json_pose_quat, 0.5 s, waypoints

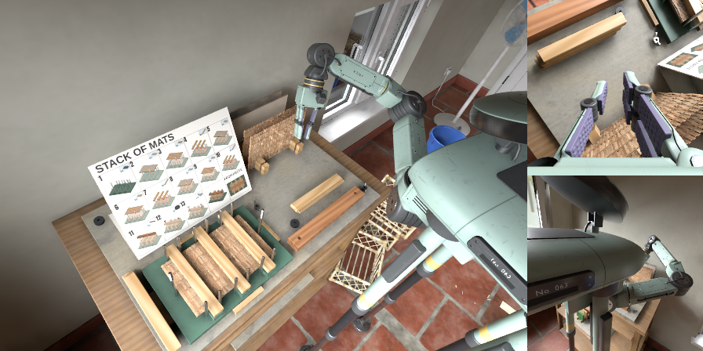R 596 150 200, -39 29 -88, 28 94 18, 21. Base. Camera -22 682 891, 55 -36 -76, -44 -89 11
{"arm": {"position": [0.596, 0.150, 0.200], "rotation": [0.217, -0.120, -0.961, -0.121], "gripper": 0.021}, "base": [0.000, 0.000, 0.000]}

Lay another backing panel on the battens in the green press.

{"arm": {"position": [0.596, 0.151, 0.200], "rotation": [0.216, -0.120, -0.961, -0.120]}, "base": [0.007, -0.021, -0.036]}
